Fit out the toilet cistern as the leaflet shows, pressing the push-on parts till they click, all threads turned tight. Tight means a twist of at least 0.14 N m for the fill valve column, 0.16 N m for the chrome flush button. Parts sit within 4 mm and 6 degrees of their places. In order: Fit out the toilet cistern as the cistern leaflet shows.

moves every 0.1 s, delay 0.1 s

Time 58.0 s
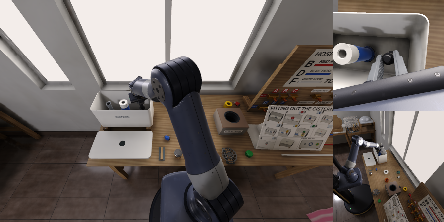C551 R460651390484588544594500533023e506548307

R501512499
R501507499
hold
hold
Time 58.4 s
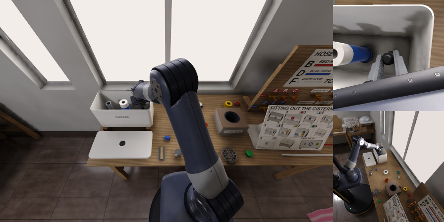C551 R461656390484588544594501533023e505550309

R502501499500508500500
R502501500500516500500
R502500500500519500500
R502500500500519500500
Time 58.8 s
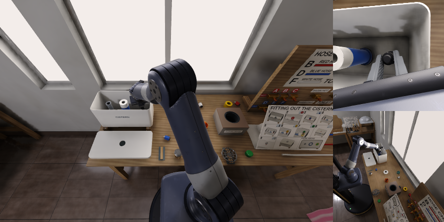C551 R461656390489588546598501522023e504550309

R502499500501519500500
R502499500501518500516
R502499500500512500500
hold
